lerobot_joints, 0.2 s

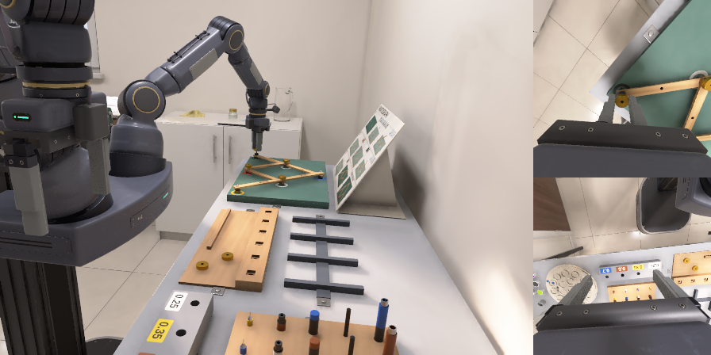R joints 16 -10 -15 113 -21 67 -25, 268 -420 256, 0 0 -100, 0 100 0, 110. L joints 37 42 -40 73 21 55 143, 309 662 67, 0 0 -100, 61 -79 0, 24. Torso joints 531. Base. Camera 543 -799 430, -12 94 -31, 99 14 4
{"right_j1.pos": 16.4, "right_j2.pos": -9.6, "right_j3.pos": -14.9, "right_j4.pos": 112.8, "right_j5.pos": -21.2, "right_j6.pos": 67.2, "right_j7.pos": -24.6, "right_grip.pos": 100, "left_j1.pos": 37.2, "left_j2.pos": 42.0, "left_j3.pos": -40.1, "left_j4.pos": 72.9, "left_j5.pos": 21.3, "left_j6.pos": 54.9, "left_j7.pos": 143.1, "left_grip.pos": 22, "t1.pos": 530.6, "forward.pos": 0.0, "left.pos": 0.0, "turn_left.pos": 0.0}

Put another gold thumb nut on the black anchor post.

{"right_j1.pos": 16.4, "right_j2.pos": -9.6, "right_j3.pos": -14.9, "right_j4.pos": 112.8, "right_j5.pos": -21.2, "right_j6.pos": 67.2, "right_j7.pos": -24.6, "right_grip.pos": 100, "left_j1.pos": 37.4, "left_j2.pos": 42.4, "left_j3.pos": -39.9, "left_j4.pos": 73.1, "left_j5.pos": 21.6, "left_j6.pos": 54.3, "left_j7.pos": 143.0, "left_grip.pos": 0, "t1.pos": 530.7, "forward.pos": 0.1, "left.pos": -0.2, "turn_left.pos": 0.0}
